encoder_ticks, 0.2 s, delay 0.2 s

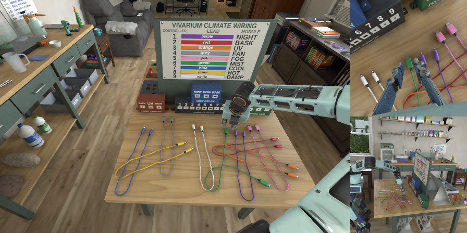R joints 62 62 73 113 -91 54 68, 570 -100 64, 36 -8 -93, -25 -97 -1, 28. Torso joints 378. Base. Camera 2 138 668, 72 3 -70, 4 -100 0
2755,2757,2878,3338,1012,2667,2824,28,378,0,0,2048

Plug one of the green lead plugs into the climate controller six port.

2735,2792,2833,3340,951,2643,2853,28,379,0,0,2048
